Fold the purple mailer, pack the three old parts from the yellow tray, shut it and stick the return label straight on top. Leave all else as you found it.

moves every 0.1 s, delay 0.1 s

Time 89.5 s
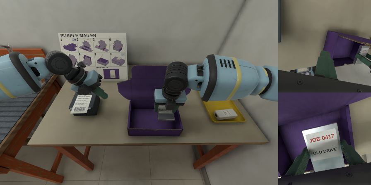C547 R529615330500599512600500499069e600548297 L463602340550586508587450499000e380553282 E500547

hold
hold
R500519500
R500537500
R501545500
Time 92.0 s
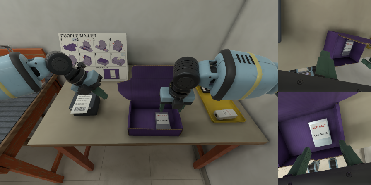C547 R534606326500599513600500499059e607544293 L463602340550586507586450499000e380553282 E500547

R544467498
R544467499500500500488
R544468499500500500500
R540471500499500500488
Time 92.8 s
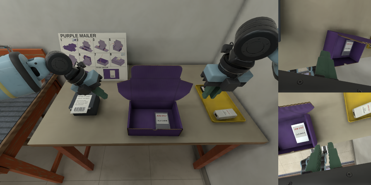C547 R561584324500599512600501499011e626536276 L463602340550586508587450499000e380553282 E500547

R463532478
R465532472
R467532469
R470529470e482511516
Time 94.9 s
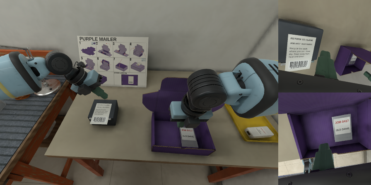C547 R538605307500599512600500500000e614543289 L463602340550586507586450499000e380552282 E500547

hold
hold
hold
hold
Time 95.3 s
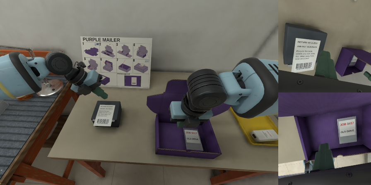C547 R538605307500599512600500500000e614543289 L463602340550586507587450499000e380553282 E500547

hold
hold
hold
hold
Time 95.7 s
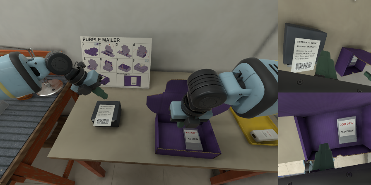C547 R538605307500599512600500500000e614543288 L463602340550586507587450499000e380553282 E500547

E490505
E465516
E433531
E408542
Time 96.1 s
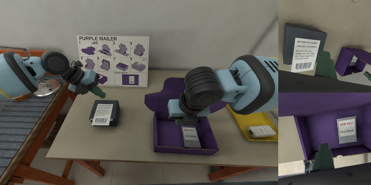C548 R535604309499599512600500504000e612543294 L458601338550586510586450503000e378552277 E498548

E401545
E416538
E447524
hold
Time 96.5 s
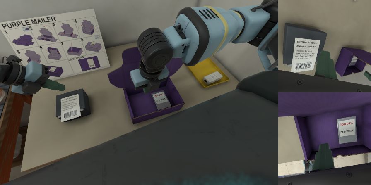C559 R503602318495599511591500542000e580540334 L421599317542586528579450536000e370549230 E475558

hold
hold
hold
hold
hold
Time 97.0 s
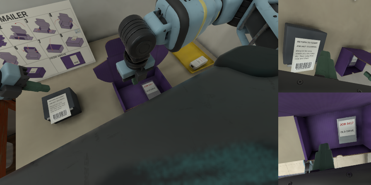C561 R496601319494599510587500550000e571539341 L414598310540586531575450543000e371549219 E470561

R519501513
R537502527500499500500
R545503532500493500500
R544503530500486500510
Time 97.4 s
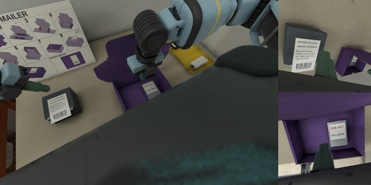C561 R506602327494599510586500551000e581540339 L414598310540586531575450543000e371549219 E470561

R542503529500480500507e552499477
R541503529500475500506
R541503529500472500500
R542503529500471500516
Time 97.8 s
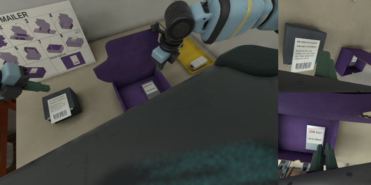C561 R524603340490599508565500576013e603541330 L414598310540586532575450543000e371549219 E470561

R541502529500471500500
R541503529500471500509
R541503529500472500500
R541502529500472500509
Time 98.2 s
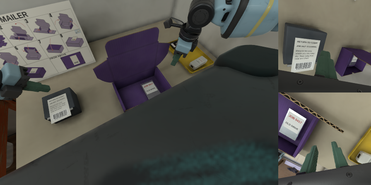C561 R542605352488599503528501596031e617542319 L414598310540586531575450543000e371549219 E470561

R541502529500471500500
R541503529501471500509
R541503529501471500500
R541504529501471500509
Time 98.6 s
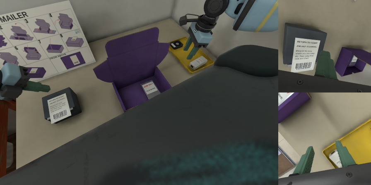C561 R559606365487599498486500599049e622542314 L414598310540586531575450543000e371549219 E470561

R541508528500472500500
R539514527500474500500
R533527524501483500500
R526535519501493500500e493503508
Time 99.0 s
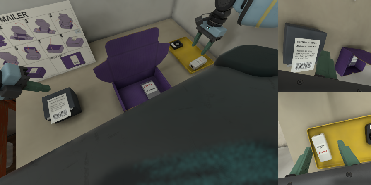C561 R577610377489599493450500587058e622543315 L414598310540586531575450543000e371549219 E470561

R515525511
hold
R500500500
hold
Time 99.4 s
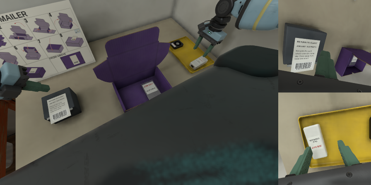C561 R582618381489599493447500585058e619543317 L414598310540586532575450543000e371549219 E470561

E503499
E519492
E548481
E578469
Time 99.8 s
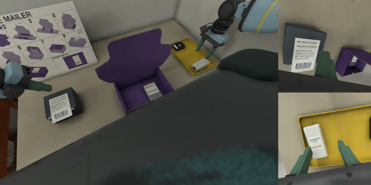C560 R588618377489599494451500587058e623544312 L417598313541586530577450540000e371549224 E472560

E597462
E595462
E572471
hold
